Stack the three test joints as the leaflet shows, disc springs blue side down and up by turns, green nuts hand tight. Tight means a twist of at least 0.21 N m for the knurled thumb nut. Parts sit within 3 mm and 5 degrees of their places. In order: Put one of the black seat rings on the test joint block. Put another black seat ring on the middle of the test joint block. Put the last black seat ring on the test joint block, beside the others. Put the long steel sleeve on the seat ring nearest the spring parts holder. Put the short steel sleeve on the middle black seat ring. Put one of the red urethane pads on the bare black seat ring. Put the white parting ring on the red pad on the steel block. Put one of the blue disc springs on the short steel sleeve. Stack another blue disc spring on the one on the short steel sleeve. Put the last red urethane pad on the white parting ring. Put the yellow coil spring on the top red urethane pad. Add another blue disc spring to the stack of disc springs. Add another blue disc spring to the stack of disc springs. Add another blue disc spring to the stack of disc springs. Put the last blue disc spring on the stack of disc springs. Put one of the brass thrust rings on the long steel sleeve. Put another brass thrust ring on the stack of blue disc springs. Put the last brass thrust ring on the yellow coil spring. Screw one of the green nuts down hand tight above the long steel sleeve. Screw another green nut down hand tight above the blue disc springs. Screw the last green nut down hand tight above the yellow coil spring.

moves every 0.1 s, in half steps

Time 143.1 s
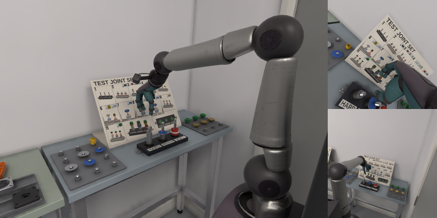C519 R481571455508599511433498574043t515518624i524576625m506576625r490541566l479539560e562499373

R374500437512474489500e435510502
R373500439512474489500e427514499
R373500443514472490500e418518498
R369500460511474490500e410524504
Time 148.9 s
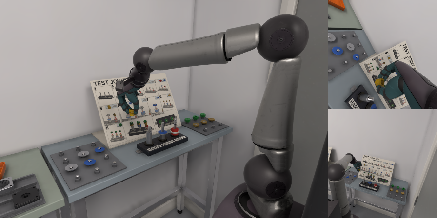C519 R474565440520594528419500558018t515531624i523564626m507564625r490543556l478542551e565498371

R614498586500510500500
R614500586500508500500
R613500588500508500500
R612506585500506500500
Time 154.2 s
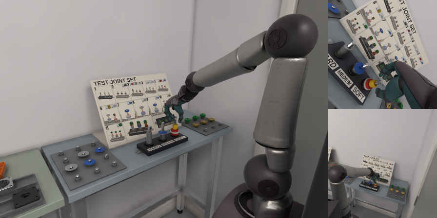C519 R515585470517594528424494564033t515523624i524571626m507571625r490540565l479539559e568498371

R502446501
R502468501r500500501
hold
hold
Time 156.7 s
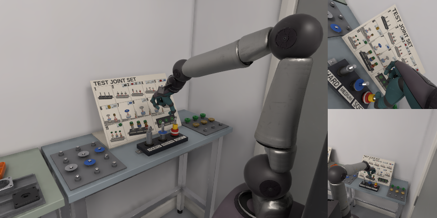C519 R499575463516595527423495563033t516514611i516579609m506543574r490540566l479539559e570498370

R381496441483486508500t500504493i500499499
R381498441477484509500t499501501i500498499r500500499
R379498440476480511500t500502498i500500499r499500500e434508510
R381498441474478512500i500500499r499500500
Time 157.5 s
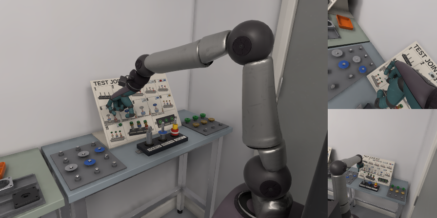C519 R457575442501600500410501544029t515517607i516578608m506543574r490540566l479539559e549501376

R380502443471478512500
R383514445473478513500
R388532446474480512500
R402556452476482511500
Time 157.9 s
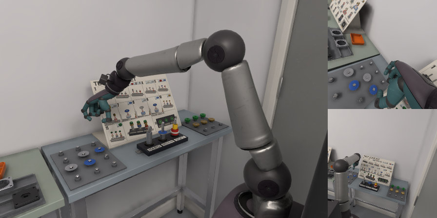C519 R439577433496599485405501533029t515517607i516577608m506543574r490540566l479539559e536506383

R419584460480484509500
R442600473486488508500
R465606485
R484592492
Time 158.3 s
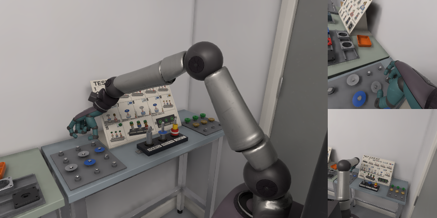C519 R426594427494597475403501525029t515517607i516577608m506543574r490540566l479539559e526513390

R497570498
R501544498
R503522499499500502500
hold
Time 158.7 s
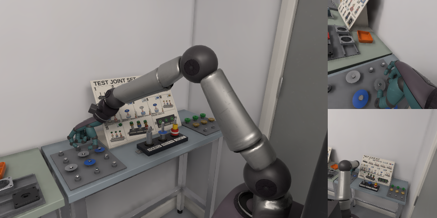C519 R425602427494597475403500525029t515517607i516577608m506543574r490540566l479539559e524516392

R503500502
hold
hold
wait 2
R503510502e492504497
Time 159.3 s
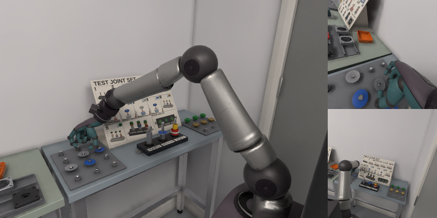C519 R426602427493597475403500525029t515517607i516577608m506543574r490540566l479539559e524516393

R503522502
R504530500
R503530499
R503520499
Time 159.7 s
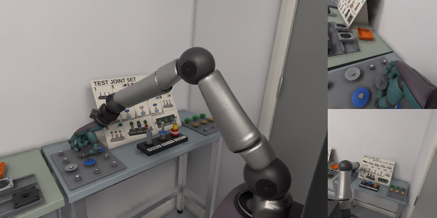C519 R426607427494597475403500525029t515517607i516577608m506543574r490540566l479539559e522517393

hold
hold
hold
Rt501505500i501494500
Ri500498499
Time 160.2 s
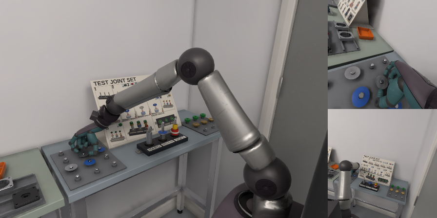C519 R426608427494597475403500525027t516518607i516576608m506543574r490540566l479539559e522517394

Rt501504499i501496499m500500498r500500498l500500499
Rt501503500i501495500m500501500r499500500l500500501
Ri500495501m500500501
Ri500495500m500500501r500500501
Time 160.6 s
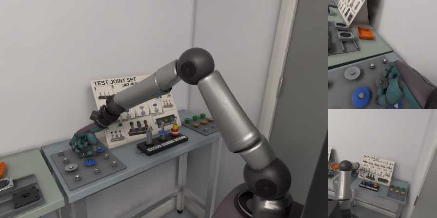C519 R426608427493597475403500525020t517522607i517570608m506544574r490540566l479539560e522517394

Rt500498499i500499499
Rt499501498i500497498m500500497r500500498l500500498
Rt499502499r500500497
Rt500504499i501496499m500500497r500500497l501500497
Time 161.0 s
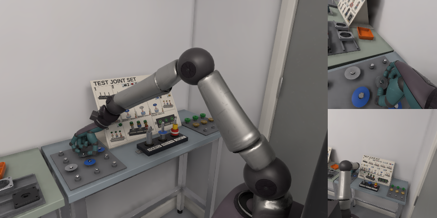C519 R426608427494597475403500525020t517522606i517570607m506544572r490540564l478540558e522517394

Rt500502500i500497500m500500497r500500497
Ri500497500m500500497r500500497l501500498
Rm500500497r500501498l500500498
hold
Rl500501499
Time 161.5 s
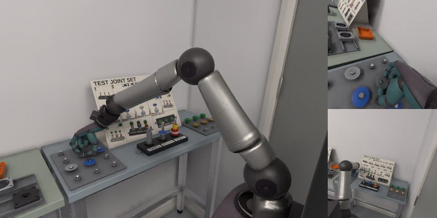C519 R426608427493597475403500525020t517522607i517570608m506544568r490541561l479540555e522517394

R502494501
R502486501
R502468501
R503448499
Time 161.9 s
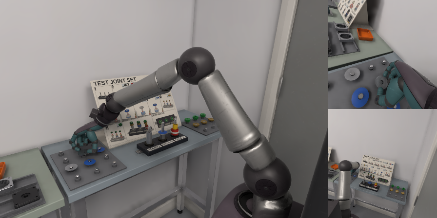C519 R426605427494597475403500525020t517522607i517570608m506544568r490541561l479541555e522517393

R509424501500502500500
R519400507
R540390516500506500500
R566392527500508500500
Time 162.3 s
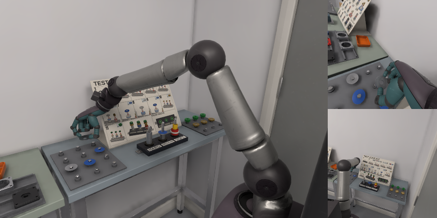C519 R428592428493597475403500526020t517522607i517570608m506544568r490541561l479541555e528512390

R590412538500512500500
R609436548500514500500
R622462554500516500500
R628482555500516500500
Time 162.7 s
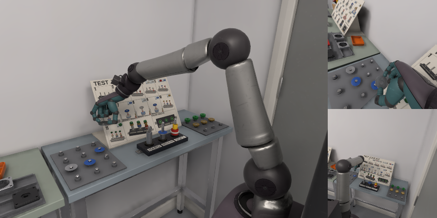C519 R445579436491597476406499534020t517522607i517570608m506544568r490541561l479541555e541505386

R631494555498516499500
R631498555498516499500
R631498555498516499500
R632498557500516500500
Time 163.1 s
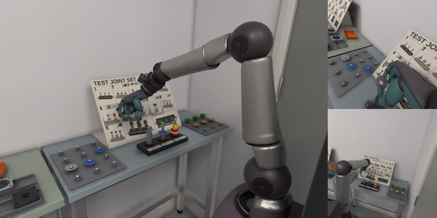C519 R469579446488596476410500544020t517522607i517570608m506544568r490541561l479541555e552501384

R630500556501514498500
R630502556501512498500
R623506552500508500500
R612512547500506500500
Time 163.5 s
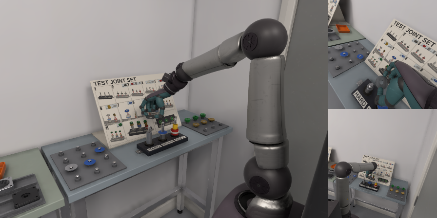C519 R491579455487597478413500550020t517522607i517570608m506544568r490541561l479541555e559500382

R590518538
R559524526
R534524514e489504510
hold
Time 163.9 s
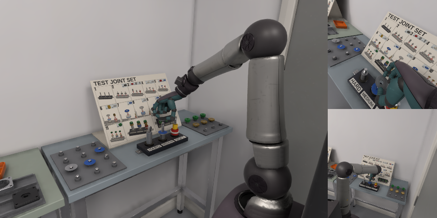C519 R501583460486597478414500551020t517522607i517570608m506544568r490541561l479541555e560500383

hold
hold
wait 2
R503502499
R503506499
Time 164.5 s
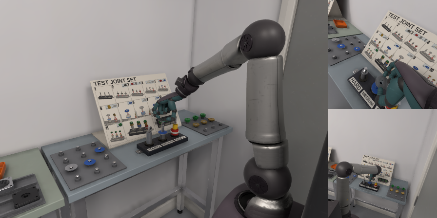C519 R501584460487597478414500551020t517522607i517570608m506544568r490541561l479541555e559500383

R503510499
R502510501
R502510501
R501510498
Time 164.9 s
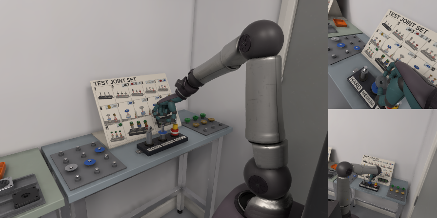C519 R501585460487597478414500551020t517522607i517570608m506544568r490541561l479541555e558500384

R501512498
R501510498
hold
R503502499
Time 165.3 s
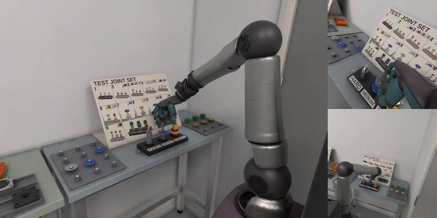C519 R501587460487597478414500551020t517522607i517570608m506544568r490541561l479541555e558501385

hold
hold
hold
R501508498
R501520498
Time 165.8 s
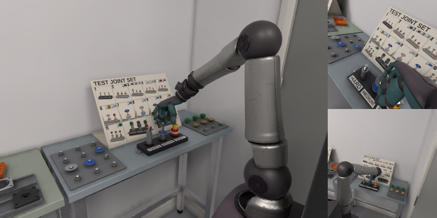C519 R501588460487597478414500551020t517522607i517570608m506544568r490541561l479541555e558501385

R501534498
R503542499
R503540499
R502532501
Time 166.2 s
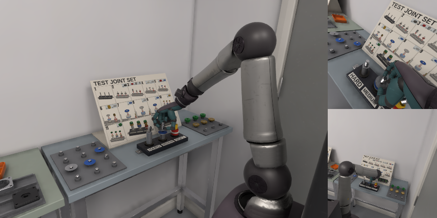C519 R501594460487597478414500551020t517522607i517570608m506544568r490541561l479541555e556501387

R500518500
hold
hold
hold
Rt499501499i500498499
